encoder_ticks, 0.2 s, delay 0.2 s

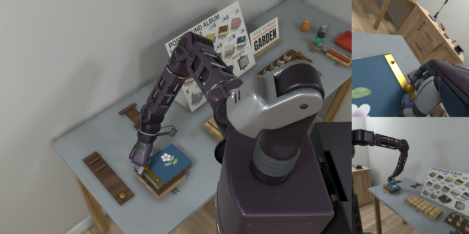R joints 69 77 -129 94 -18 22 60, 308 -331 859, 0 0 -100, 42 91 0, 14, tips 14 20 91, 14 58 92, 6 36 62, -8 34 56, -18 33 50. Torso joints 803. Base. Camera 214 313 1895, -1 -64 -77, -100 2 0
2832,2922,582,3115,1849,2293,2733,14,14,20,91,14,58,92,6,36,62,-8,34,56,-18,33,50,803,0,0,2048

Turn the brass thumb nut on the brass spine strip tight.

2835,2919,578,3113,1846,2296,2740,9,15,25,91,14,53,92,6,36,62,-8,33,56,-18,33,50,803,0,0,2048
